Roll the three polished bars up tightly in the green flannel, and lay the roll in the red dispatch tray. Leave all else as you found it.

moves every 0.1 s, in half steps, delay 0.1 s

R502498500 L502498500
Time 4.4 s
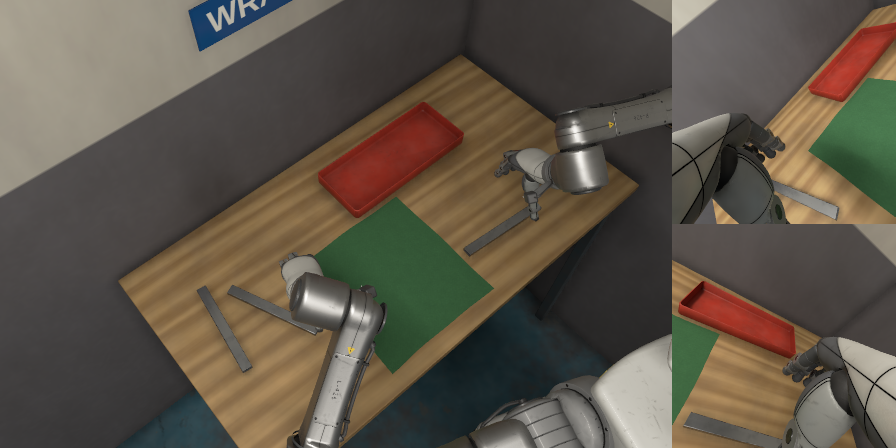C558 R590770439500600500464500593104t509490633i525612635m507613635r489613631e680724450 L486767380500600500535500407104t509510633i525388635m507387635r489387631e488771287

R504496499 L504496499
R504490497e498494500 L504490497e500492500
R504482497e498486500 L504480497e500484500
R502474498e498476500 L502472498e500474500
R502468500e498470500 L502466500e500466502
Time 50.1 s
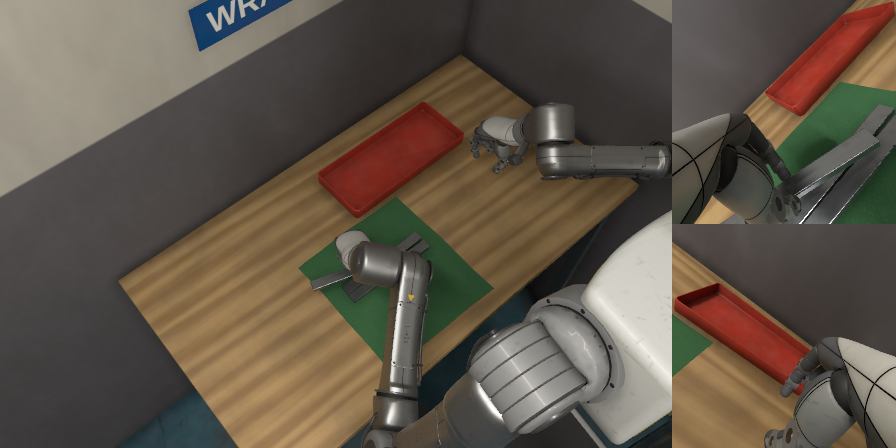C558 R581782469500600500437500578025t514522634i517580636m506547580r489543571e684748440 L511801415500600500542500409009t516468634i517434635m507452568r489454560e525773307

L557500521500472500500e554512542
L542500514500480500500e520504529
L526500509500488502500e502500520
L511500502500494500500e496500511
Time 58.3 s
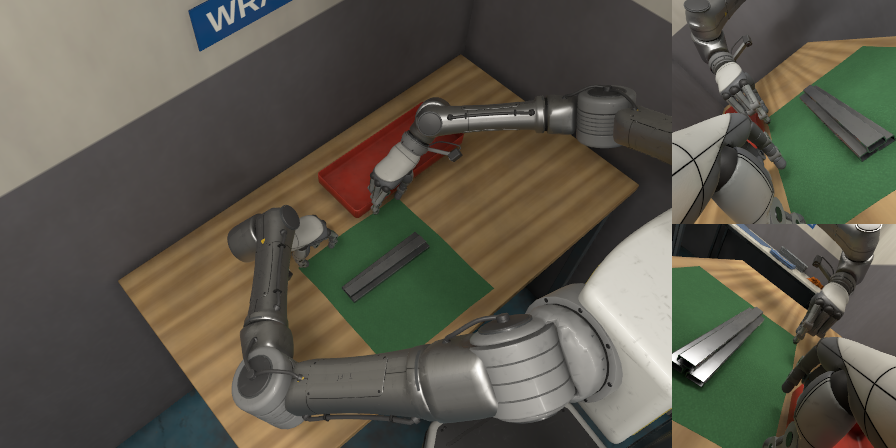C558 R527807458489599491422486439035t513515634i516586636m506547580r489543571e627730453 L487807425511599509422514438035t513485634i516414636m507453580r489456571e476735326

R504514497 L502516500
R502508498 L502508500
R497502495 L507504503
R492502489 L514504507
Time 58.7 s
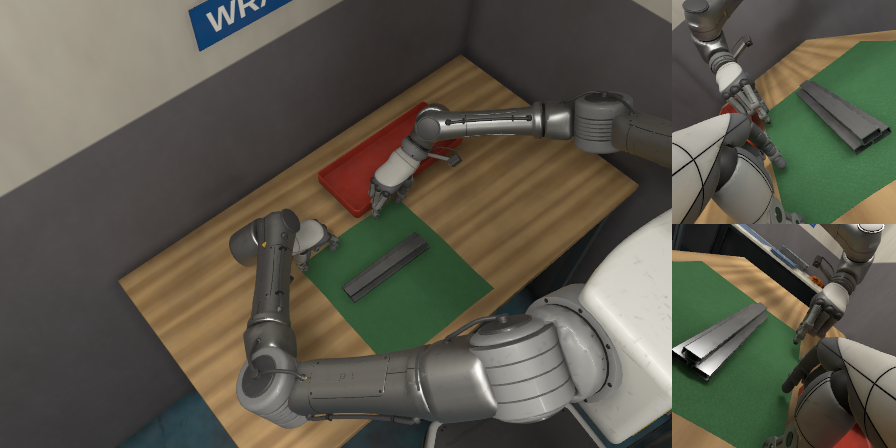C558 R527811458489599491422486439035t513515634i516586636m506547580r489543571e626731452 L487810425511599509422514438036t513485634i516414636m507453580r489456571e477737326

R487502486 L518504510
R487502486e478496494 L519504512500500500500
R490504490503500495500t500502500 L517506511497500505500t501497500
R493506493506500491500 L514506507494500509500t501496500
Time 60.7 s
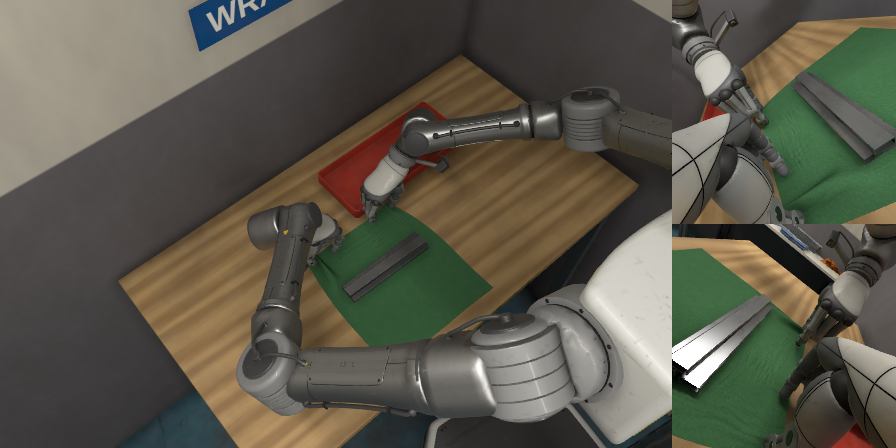C558 R523812455499600499421498438027t513518634i517576635m506547580r489543571e619728451 L490812428501600501422502438026t513482634i516426635m507453580r489456571e477735331

Ri499496500 Lt501495500i500503500
Rt501504500i500496500 Lt501495500i500503500
Rt501505500i500495500 Lt501494500i500504500
Ri500495500 Lt501494500
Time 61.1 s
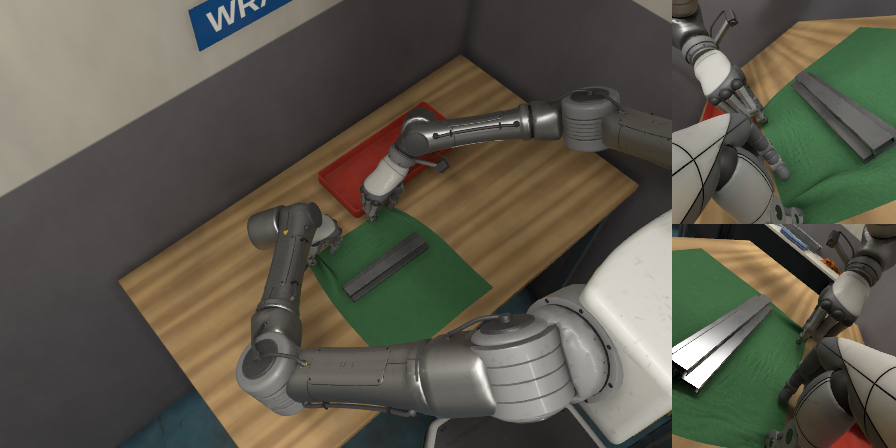C558 R523812455499600499422498438021t514522634i516571635m506547580r489543571e619728451 L490812428501600501422501438021t514479634i517431635m507453580r489456571e477735331

Rt501505500i500495500 Lt501494500i500504500
Rt501505500i501495500 Lt501494500i500504500
Ri501494500 Lt501494500i500504500
Rt501505500i501494500 Lt501494500i500504500
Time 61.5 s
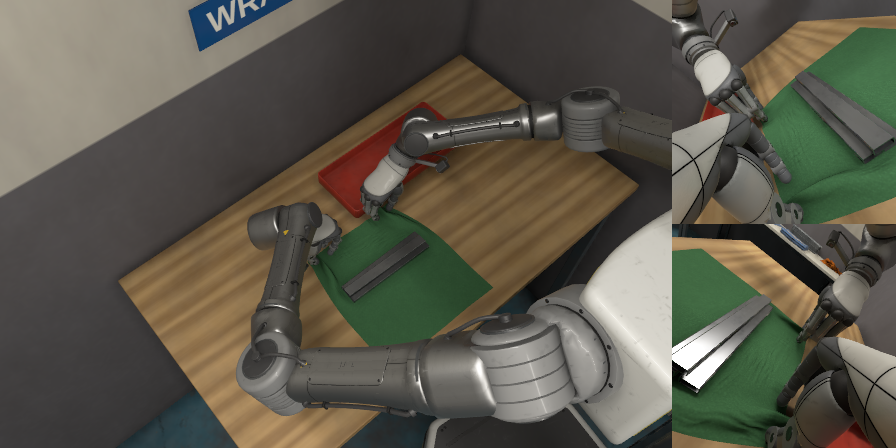C558 R523812455499600499421498438015t514525634i517566636m506547580r489543571e619728451 L490812428501600501422501438016t514476634i517435635m507453580r489456571e477735331

Rt501505500i500494500 Lt501493500i500504500
Rt501505500i500494500 Lt501493500i500504500
Rt501505500i501493499 Lt501493500i500505500
Rt501505500i501493498 Lt501493500i500505500
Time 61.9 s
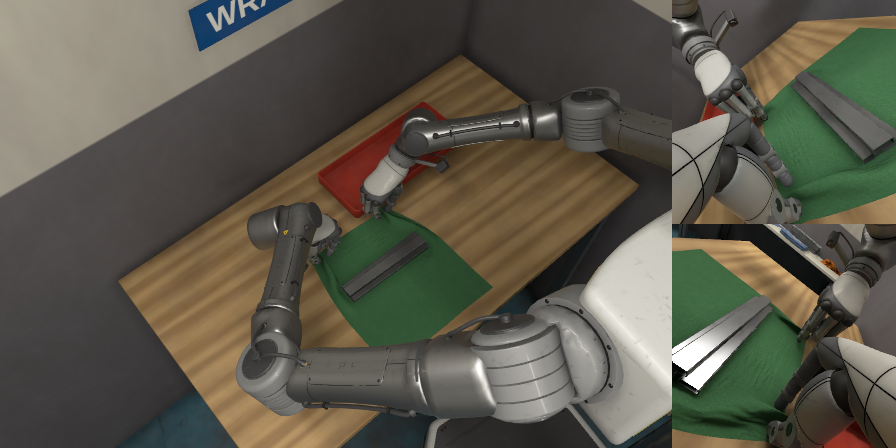C558 R523812455499600499422498438007t515530634i517560636m506547580r489543571e619728451 L490811428501600501422501438008t515471635i517440636m507453580r489456571e477735331

Rt501505500i501495498 Lt501493499i501505499
Rt501505500 Lt501492499i501505498
Rt501505500 Lt501493499
Rt501505500 Lt500498500i500501500
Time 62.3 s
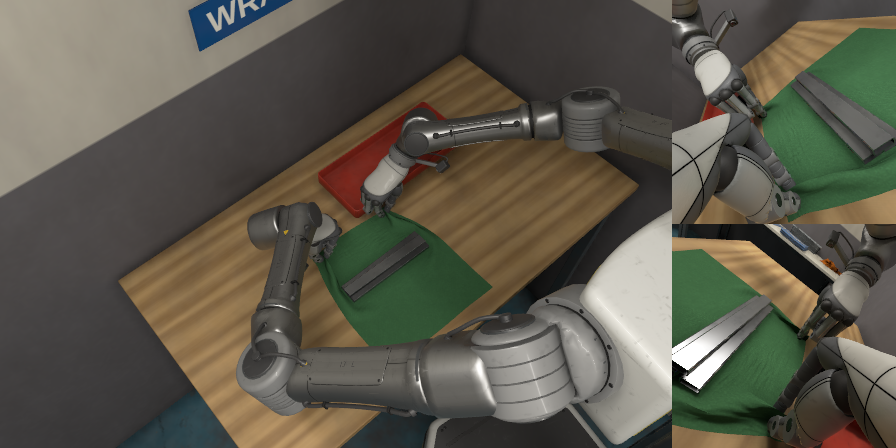C558 R523812455499600499421498438000t516536634i519552634m506547580r489543571e619728451 L490811428501600501422501438000t516465635i519448634m507453580r489456571e477735331

Rt501506500 Lt502484495i503514494m500500498r500500499
Rt501507500i500499500 Lt503471488i505526486m500500496r500500497
Rt500503499i499502501 Lt505462482i508535478
Rt502517494i502488495m501500499r500500498 Lt505462482m500500497r500500497
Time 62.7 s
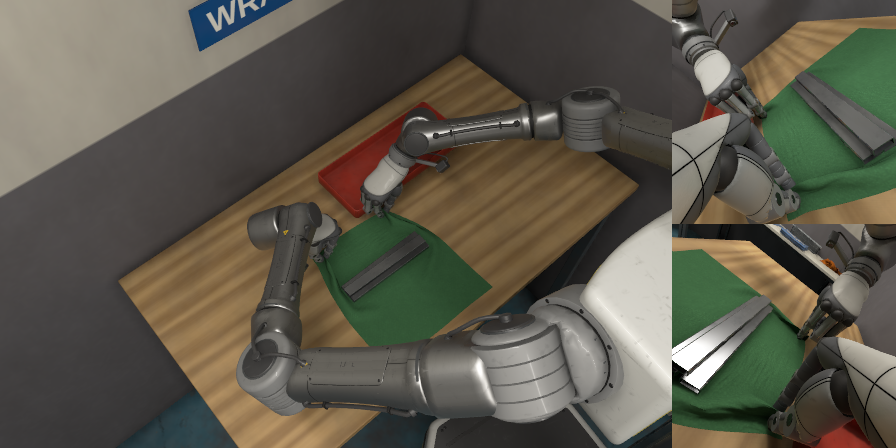C558 R523811455499600499421498438000t516538635i518554635m506547580r489543571e619728451 L490811428501600501422501438000t516464635i519448634m507453578r489456570e477735331

Rt503530487i505473487m501500497r500500497 Lt505463482m500500497r500500497
Rt505538481i508465479m500500496r500500497 Lt505463482m500500497r500500497
Rt505537482i507465480r500500497 Lt505463482m500500497r500499497
Rt505537482m500500497r500500497 Lt505463482m500500497r500499497
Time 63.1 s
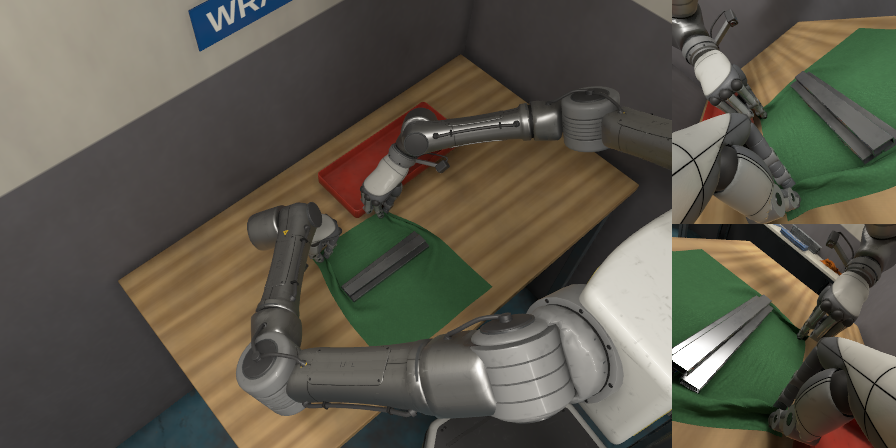C558 R523812455499600499422498438000t517540635i518554635m507547577r489544569e619728451 L490812428501600501422502438000t516463634i519448635m507453574r489456566e477735331

Rt505537482m500500497r500500497 Lt505463482m500500497r500499497
Rt505537481m500500497r500500497 L506500499t505463482m500500497r500499497
R504500499t505537481i507465479m500500497r500501497 Lt505463482m500499497
Rt505537481m500500497r500501497 Lt505463482r500499499
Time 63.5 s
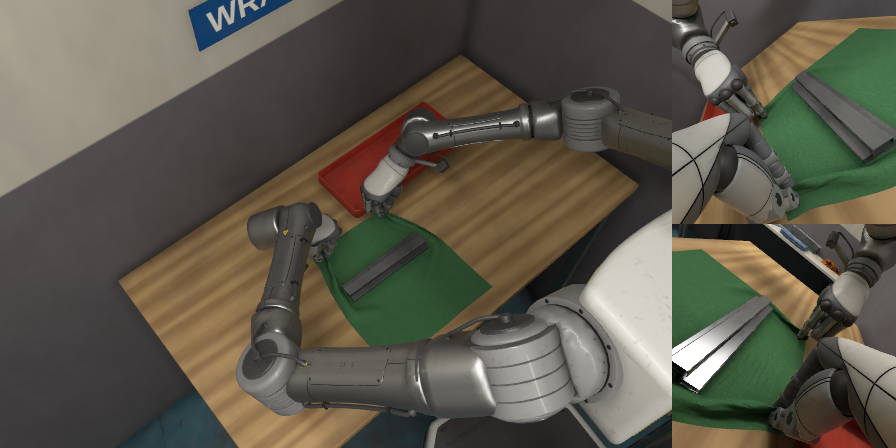C558 R523812455499600499422498438000t517541634i518554635m507547573r489544565e619728451 L490812428501600501422502438000t516463634i519448635m507453570r489455562e477735331

Rt505537481m500500497 Lt505463482r500499499
Rt505537481m500501497r500501498 Lt505463482
R507498496t505537481 L505500493t505463482
R514496491t505537481m500501498r500501499 L507498486t505463482
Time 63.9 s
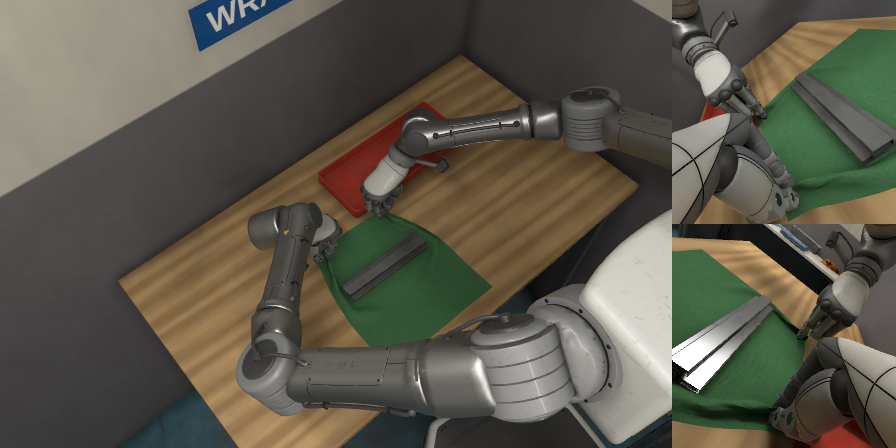C558 R523812455499600499422498438000t517541634i518554635m507547569r489545562e619728451 L491812428501600501422502438000t516463634i519448635m507452568r489454560e477735331

R525490485t505537481m500501499r500501499 L511492475t505463482
R532480477t505537481 L516482466t505463482
R533462473t505537481 L519466463t505463482
R532450469t505537481 L523454465t505463482
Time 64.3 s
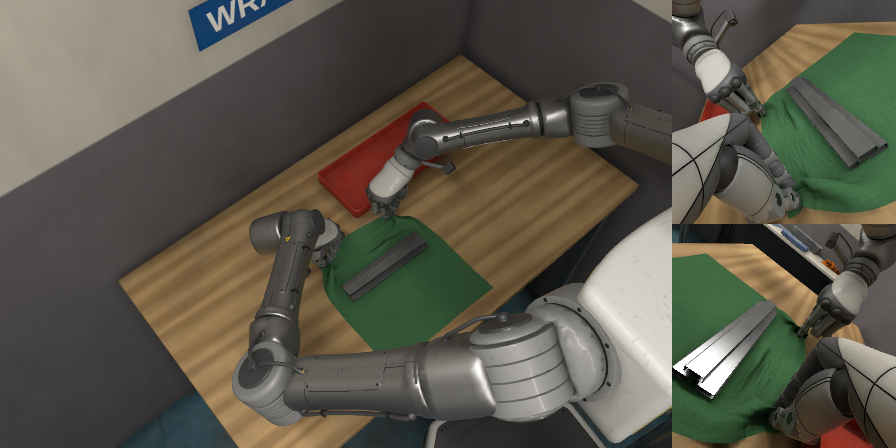C558 R527810452499600499421498438000t517541634i518554635m507549567r489546560e625728454 L492810424501600501422502438000t516463634i519448635m507452568r489454560e476734326

R532448465t505537481 L525452464t505463482
R533456463t505537481e535480521 L527458464t505463482
R527470470t505537481e526484515 L525470470t505463482
R518484480t505537481 L516482480t505463482
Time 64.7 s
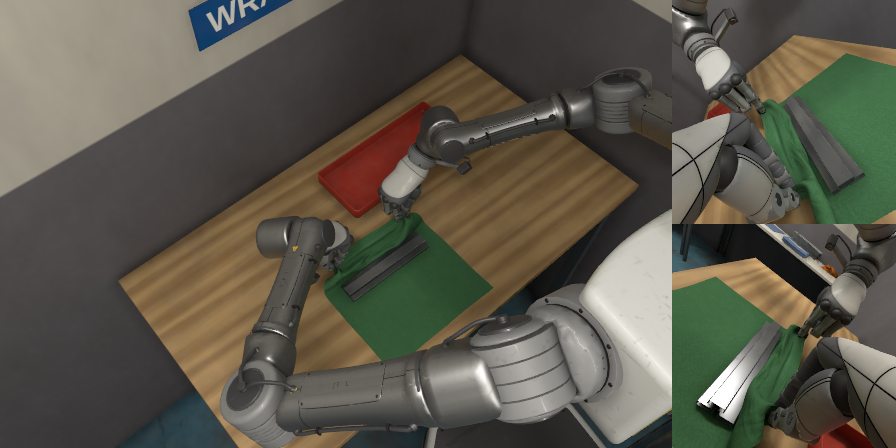C558 R533800445498600499421498438000t517541634i518554635m507549567r489546560e635723459 L497801416501600501422502438000t516463634i519448635m507452568r489454560e473731317

R510492490t505537481 L510492490t505463482
Rt505537481 Lt505463482
Rt505537481 Lt505463482
Rt505537481 Lt505463482
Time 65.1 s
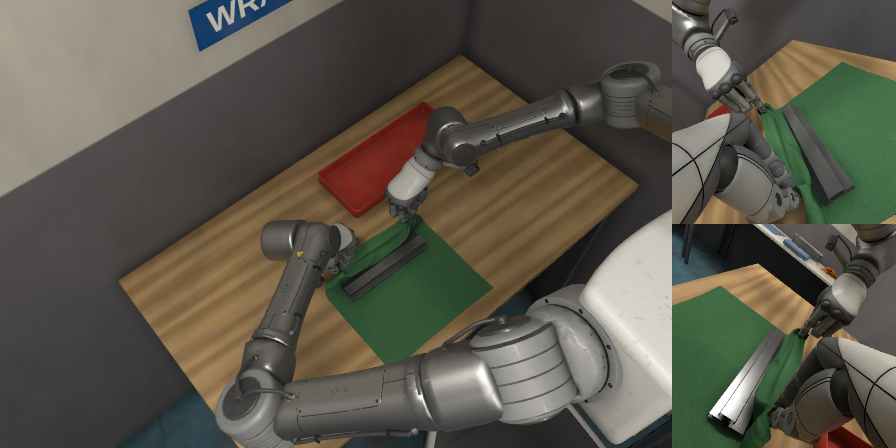C558 R535798442498600499421498438000t517541634i519554635m507549567r489546560e638722460 L499799414501600501422502438000t516463634i519448635m507452568r489454560e472730315

Rt505537481 Lt505463482
Rt505537481 Lt505463482
Rt505537481 Lt505463482
Rt505537481 Lt505463482
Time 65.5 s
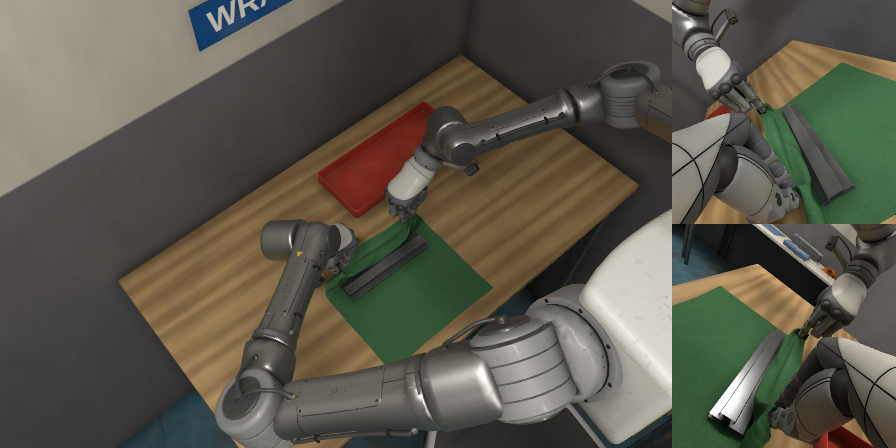C558 R535798442498600498421498438000t517541634i519554635m507549567r489546560e638722460 L499799414502600501422502438000t516463634i519448635m507452568r489454560e472730315

Rt505537481 Lt505463482
Rt505537481 Lt505463482
Rt505537481 Lt505463482
Rt505537481 Lt505463482
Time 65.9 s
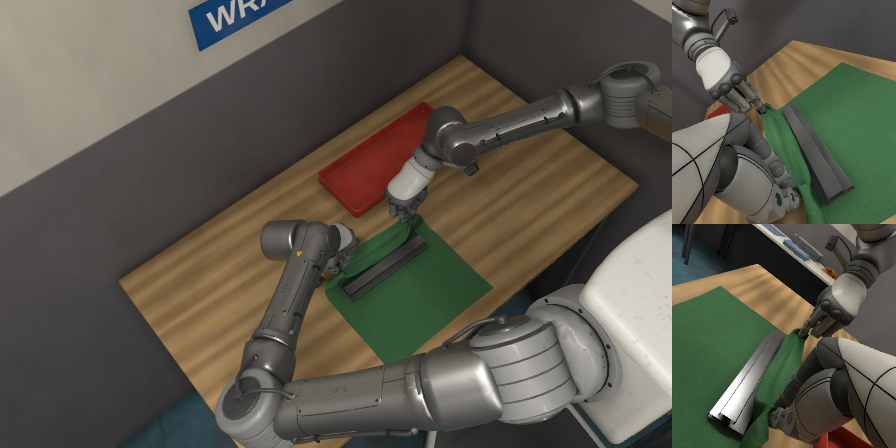C558 R535798442498600498421498438000t517541634i519554635m507549567r489546560e638722460 L499799414502600501422502438000t516463634i519448635m507452568r489454560e472730315

Rt505537481 Lt505463482
Rt505537481 Lt505463482
Rt505537481 Lt505463482
Rt505537481 Lt505463482
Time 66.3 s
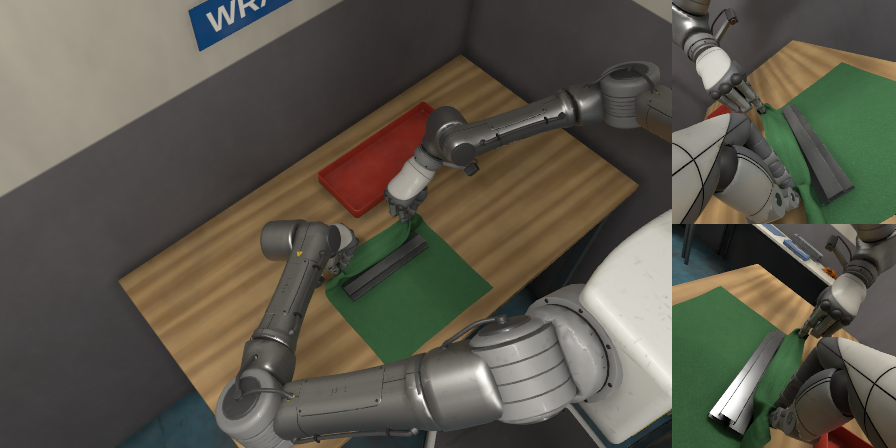C558 R535798442498600498421498438000t517541634i519554635m507549567r489546560e638722460 L499799414502600501422502438000t516463634i519448635m507452568r489454560e472730315

Rt505537481 Lt505463482
Rt505537481 Lt505463482
Rt505537481 Lt505463482
Rt505537481 Lt505463482
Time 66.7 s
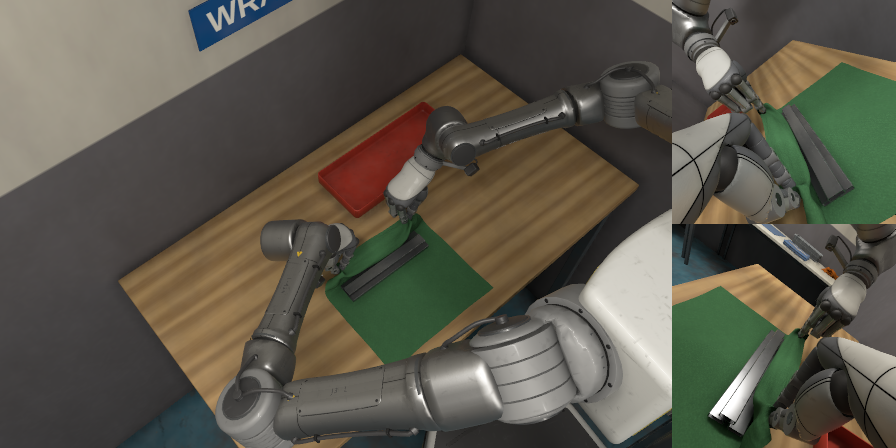C558 R535798442498600498421498438000t517541634i519554635m507549567r489546560e638722460 L499799414502600501422502438000t516463634i519448635m507452568r489454560e472730315

Rt505537481 Lt505463482
Rt505537481 Lt505463482
Rt505537481 Lt505463482
Rt505537481 Lt505463482
Rt505537481 Lt505463482
Rt505537481 Lt505463482
Rt505537481 Lt505463482
Rt505537481 Lt505463482
Rt505537481 Lt505463482
Rt505537481 Lt505463482
Rt505537481 Lt505463482
Rt505537481 Lt505463482
Rt505537481 Lt505463482
Rt505537481 Lt505463482
Rt505537481 Lt505463482
Rt505537481 Lt505463482
Rt505537481 Lt505463482
Rt505537481 Lt505463482
Rt505537481 Lt505463482
Rt505537481 Lt505463482
Rt505537481 Lt505463482
Rt505537481 Lt505463482
Rt505537481 Lt505463482
Rt505537481 Lt505463482
R504498499t505537481 Lt505463482
R511496492t505537481 L506496491t505463482
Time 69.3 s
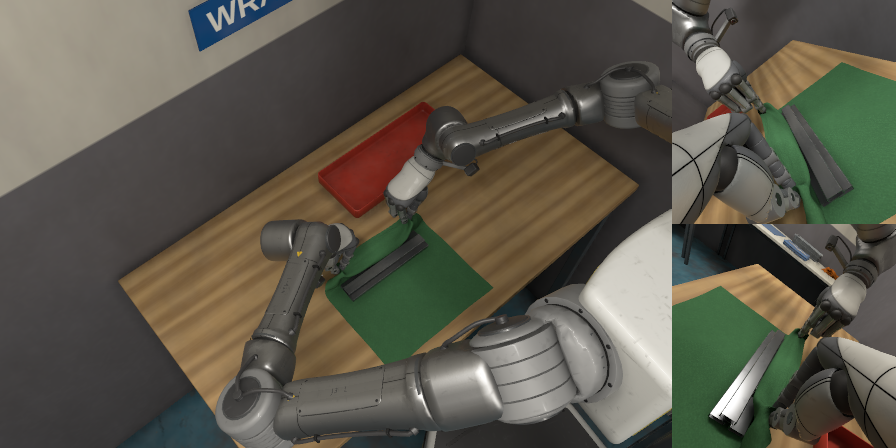C558 R535798442498600498421498438000t517541635i519554635m507549567r489546560e638722460 L499799414502600501422502438000t516463634i519448635m507452568r489454560e472730315

R521496481t505537481 L512496481t505463482
R534500465t505537481 L523500465t505463482
R545508452t505537481 L533504452t505463482
R547522450t505537481 L537514452t505463482
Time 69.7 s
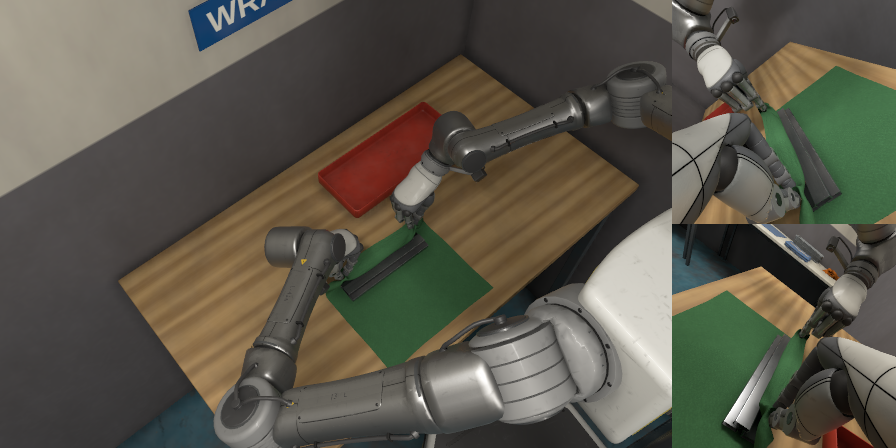C558 R539798438498600498421498438000t517541635i519554635m507549567r489546560e641723461 L502799409502600501422502438000t516463634i519448635m507452568r489454560e472729311

R540532455t505537481 L532524459t505463482
R527538470t505537481 L525530470t505463482
R517536482t505537481 L516528478t505463482
R510528490t505537481 L508520488t505463482
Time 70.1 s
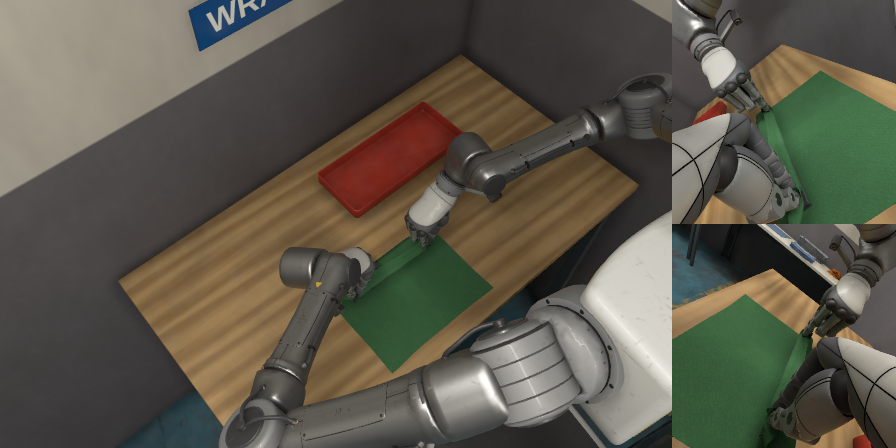C558 R546805430498600499421498438000t517541635i519554635m507549567r489546560e648728459 L508804401502600501422502438000t516463634i519448635m507452568r489454560e474732304

R507518494t505537482i507466480 L505514495t504464484i507534479
R505508497t502523490i503480490m500499503r500499502 L504506497t502477491i504520489m500500502r500501502
R507502496t498496498i499509500m500498508r500497506 L505502495t498502499i499490500m500501507r500501506
R507500494t496476500i498528501m500500509r500499508 L505498493t496521500i497466502m500501510r500502510
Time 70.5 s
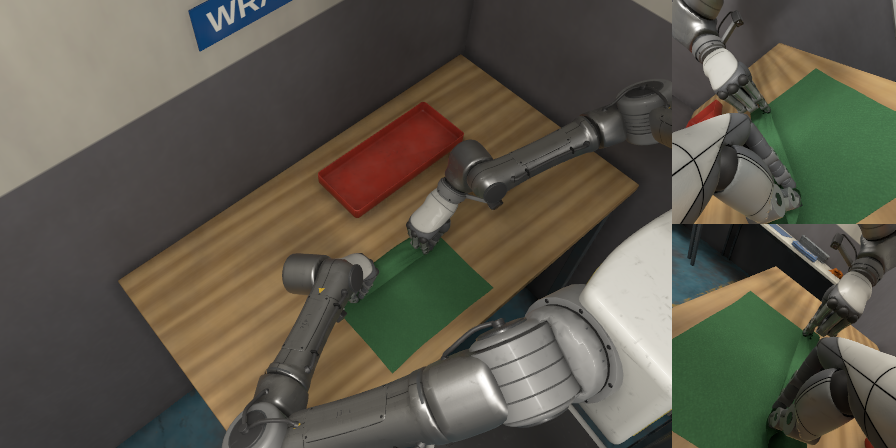C558 R547808428498600498421498438000t517541634i519555635m507548569r489545561e649731457 L509807400502600501422502438000t516463634i519447635m507452569r489454561e475733303

R507500494t496472500i498528500m500500507r500500507 L505498493t496525500i498470501m500500507r500502509
R507498494i498525499m500500502r500500506 L507498494t497519500i499475500m499499504
R507496494t499492499i499510499m500500502 L507498494i500492499m499500502
R507492493t500499500m500500503 L509494492t500501500m500501502
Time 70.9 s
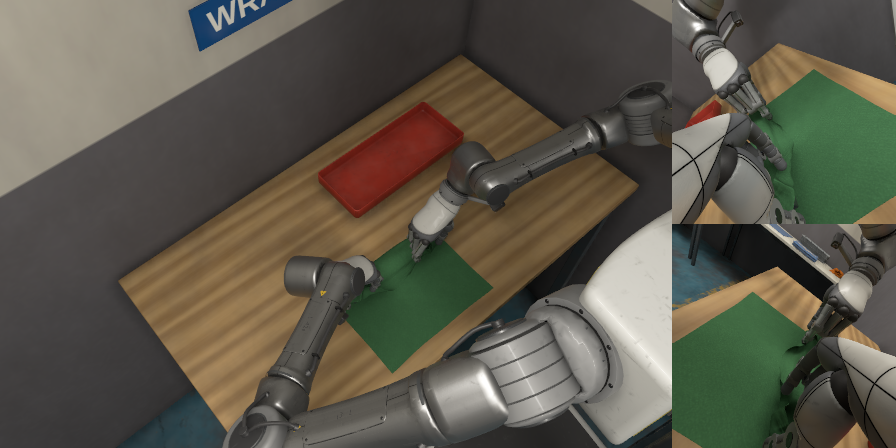C558 R548808427499600498421498438036t513515634i516585635m507547577r489544571e650731457 L510807399502600501422502438036t513485634i516414636m507452578r489457571e475733302

R508486490 L512488487
R515480483 L520484478m500500501
R525478470 L528484466
R538482455498502502500 L539486451502496498500
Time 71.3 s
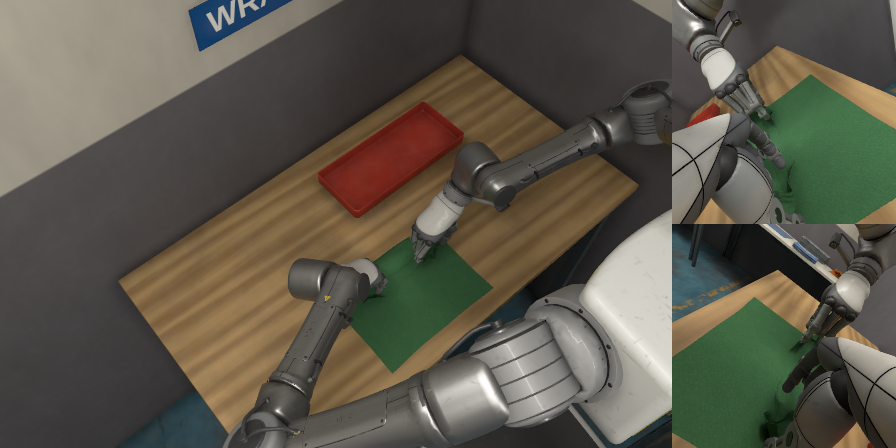C558 R550806425498600499421498438036t513515634i516587635m507547580r489544572e652731457 L513805396501600501422502438036t513485634i516413636m507453580r489457572e475732299

R552488444497506505500 L546492437505492495500
R564498436495514507500 L554500424507488493500
R572504432494518509500 L558506417509484492500
R569508437492518512500 L555506421509482492500
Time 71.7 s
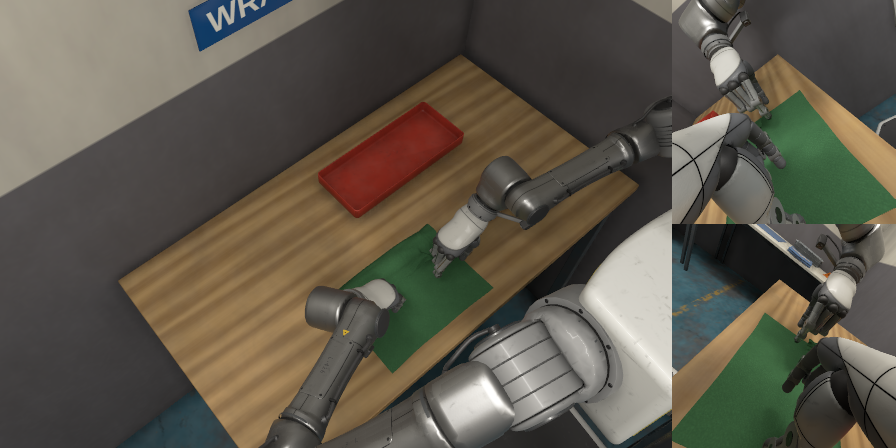C558 R561804413495600497418494444036t513515634i516587635m507547580r489544572e664737454 L522804382505600505426507433036t513485634i516413636m506453580r489457572e478732286

R558508445494514509500 L547506433507486493500
R541506463495510507500 L533504454505490495500
R524504477497506505500 L519504474504494497500
R512504489 L510502488
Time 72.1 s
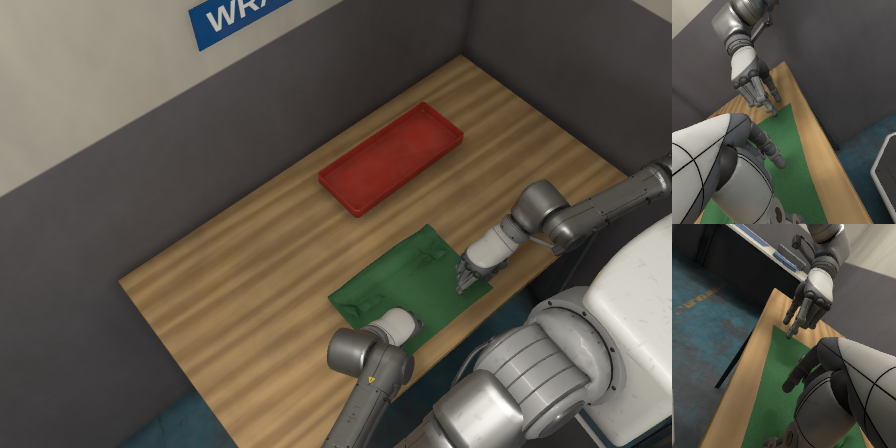C558 R571805404488599494413487452036t513515634i516587635m507547580r489544572e681746442 L530805371509599510433513427036t513485634i516413636m506453580r489457572e486732269

R505502495500502500500
hold
hold
hold
